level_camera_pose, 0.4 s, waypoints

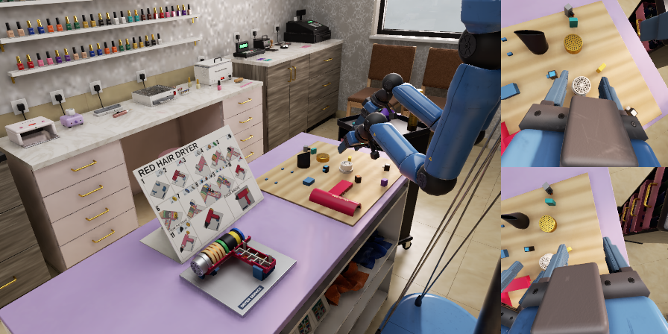R 447 571 1467, -36 87 35, 70 0 72, 68. L 367 617 1331, -20 72 67, 96 0 28, 60. Base. Camera 730, -2 46 89, 100 4 0
R612643617464587535570500572068 L592654583480572567596500528060 B500500500

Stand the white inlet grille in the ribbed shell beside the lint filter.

L592672584481571568596500528060
